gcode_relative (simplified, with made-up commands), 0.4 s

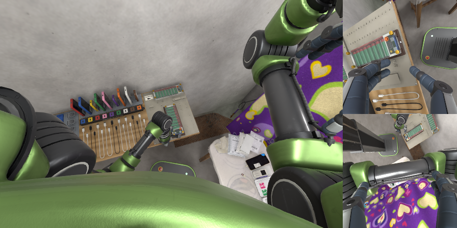R 271 -207 1622, 0 0 -100, 100 0 0, 126, tips 0 -75 146, 12 74 147, -12 74 147. L 322 64 964, 30 -13 -95, -96 -2 -30, 39, tips 0 29 146, 12 -28 147, -12 -27 147. Base. Head 10 66. Camera 93 10 1814, 40 7 -91, 17 -99 0

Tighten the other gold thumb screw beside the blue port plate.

T1 G91 G1 X0.0 Y0.9 Z0.1
T2 G91 G1 X-23.5 Y15.2 Z22.7 A-0.6 B-1.3 C0.0 S39.7
